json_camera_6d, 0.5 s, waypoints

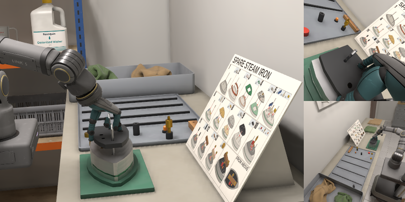R -117 89 1207, -8 95 30, 90 -6 42, 46, tips 13 2 105, 12 83 106, 6 38 52. Base. Camera 467, -4 -97 -24
{"arm": {"position": [-0.117, 0.089, 1.207], "rotation": [-0.418, -0.307, 0.855, 0.905, -0.056, 0.423], "gripper": 0.046, "thumb": [0.013, 0.002, 0.105], "index": [0.012, 0.083, 0.106], "middle": [0.006, 0.038, 0.052]}, "base": [0.000, 0.000, 0.000]}

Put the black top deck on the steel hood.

{"arm": {"position": [-0.117, 0.099, 1.209], "rotation": [-0.418, -0.307, 0.855, 0.904, -0.053, 0.423], "gripper": 0.030, "thumb": [0.014, 0.009, 0.105], "index": [0.012, 0.085, 0.106], "middle": [0.006, 0.038, 0.052]}, "base": [0.000, 0.000, 0.000]}
